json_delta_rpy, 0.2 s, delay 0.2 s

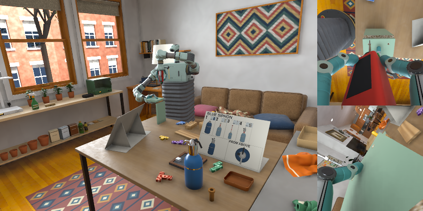R 500 -32 226, 20 98 -3, 3 -4 -100, 8, tips 0 -21 145, 4 6 145, -5 6 142. L 470 16 432, 1 0 -100, 94 33 1, 40, tips 0 26 146, 26 -16 145, -24 -14 145. Base. Camera 2261 911 705, -85 -45 -26, -45 89 -7

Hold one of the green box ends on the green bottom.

{"right": {"position": {"x": 0.1, "y": 1.1, "z": 0.0}, "grip": 0.33}, "left": {"position": {"x": -0.5, "y": -0.1, "z": 0.1}, "rotation": {"roll": 0.1, "pitch": -0.1, "yaw": 0.5}, "grip": 0.18}}
